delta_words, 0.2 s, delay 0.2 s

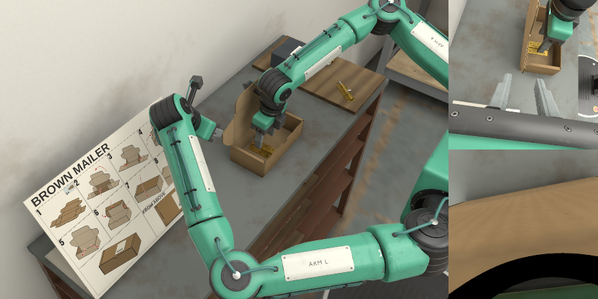R 123 1017 984, -7 100 6, 60 0 80, 56. L -29 874 876, 41 75 52, 80 -1 -61, 35. Base. Camera 1891, 0 74 68, 100 0 0

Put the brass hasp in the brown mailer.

R right 33 up 60 away 32 tipaway 0 L right 0 B500500500
